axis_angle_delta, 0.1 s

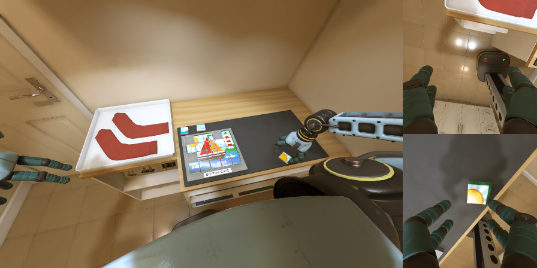R 244 -499 72, 0 1 -100, -91 -41 0, 57, tips 19 -37 131, 19 37 131, -19 37 131, -19 -37 131. L 362 330 282, 0 0 -100, 0 -100 0, 112, tips 19 66 131, 19 -66 131, -19 -66 131, -19 66 131. Base. Camera 119 -27 631, 54 -21 -82, -37 -93 0

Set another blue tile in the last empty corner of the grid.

right position: -0.7 -2.6 -2.2; rotation: -0.10 0.01 -0.99 4.7; gripper: 5.8; thumb: 0.0 0.1 0.1; index: 0.0 0.1 0.0; middle: 0.0 0.0 0.0; ring: 0.0 0.0 0.0
left position: 0.0 0.0 0.0
base: 0.0 0.0 0.0
